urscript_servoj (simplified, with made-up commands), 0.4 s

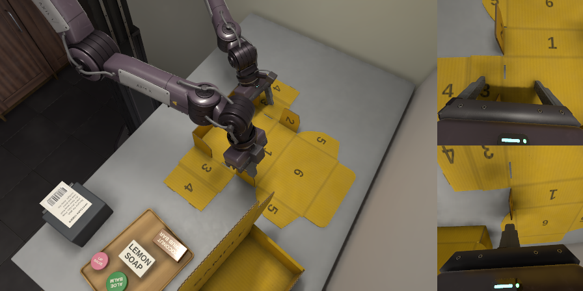R joints 22 0 -17 69 -4 -72 19, 614 -117 108, 32 1 -95, -3 100 0, 0. L joints -3 10 -30 85 10 -53 21, 481 112 18, 46 -1 -89, -3 -100 0, 108. Torso joints 938. Base. Camera 760 -433 834, -32 38 -87, 76 65 1
right: servoj([0.3841, -0.0023, -0.2916, 1.1995, -0.0700, -1.2518, 0.3338])
right: rq_move(255)
left: servoj([-0.0483, 0.1710, -0.5159, 1.4752, 0.1819, -0.9261, 0.3581])
left: rq_move(4)
set_torso([0.938])
set_base([0.000, 0.000, 0.0000])

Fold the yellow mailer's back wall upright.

right: servoj([0.6532, -0.0853, -0.2907, 0.6283, -0.0581, -0.9844, 0.3076])
right: rq_move(254)
left: servoj([-0.0392, 0.1730, -0.5395, 1.4349, 0.1998, -0.9218, 0.3521])
set_torso([0.937])
set_base([0.000, 0.000, 0.0002])
